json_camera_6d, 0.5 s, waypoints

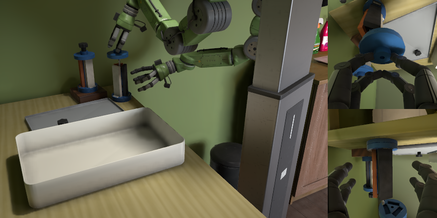R -122 -128 1459, -92 38 -7, 23 42 -88, 115, tips 18 -66 147, 18 65 147, -18 65 147, -18 -65 146. L -208 -256 1344, -46 84 30, 14 41 -90, 26, tips 19 20 146, 18 -21 146, -18 -5 141, -18 5 141. Base. Camera 580, 0 -91 -42
{"right": {"position": [-0.122, -0.128, 1.459], "rotation": [0.304, 0.828, 0.471, 0.232, 0.415, -0.880], "gripper": 0.115, "thumb": [0.018, -0.066, 0.147], "index": [0.018, 0.065, 0.147], "middle": [-0.018, 0.065, 0.147], "ring": [-0.018, -0.065, 0.146]}, "left": {"position": [-0.208, -0.256, 1.344], "rotation": [0.878, 0.371, 0.303, 0.140, 0.405, -0.903], "gripper": 0.026, "thumb": [0.019, 0.020, 0.146], "index": [0.018, -0.021, 0.146], "middle": [-0.018, -0.005, 0.141], "ring": [-0.018, 0.005, 0.141]}, "base": [0.000, 0.000, 0.000]}

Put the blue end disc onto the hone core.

{"right": {"position": [-0.122, -0.128, 1.459], "rotation": [0.303, 0.828, 0.472, 0.233, 0.416, -0.879], "gripper": 0.115, "thumb": [0.018, -0.066, 0.147], "index": [0.018, 0.065, 0.147], "middle": [-0.018, 0.065, 0.147], "ring": [-0.018, -0.065, 0.147]}, "left": {"position": [-0.205, -0.260, 1.371], "rotation": [0.786, 0.250, 0.565, 0.466, 0.360, -0.808], "gripper": 0.011, "thumb": [0.019, -0.015, 0.127], "index": [0.018, 0.026, 0.117], "middle": [-0.018, 0.024, 0.120], "ring": [-0.018, -0.024, 0.120]}, "base": [0.000, 0.000, 0.000]}
